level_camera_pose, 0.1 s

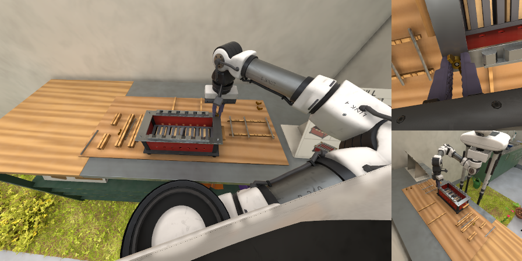R 88 391 387, 0 100 0, -100 0 3, 12. Base. Head -16 53. Camera 536, 0 80 60, 100 0 0
R522598347500600500400500503012 B500500500 E500500

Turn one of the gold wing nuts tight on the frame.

R522598347500600500405500531000 E501500
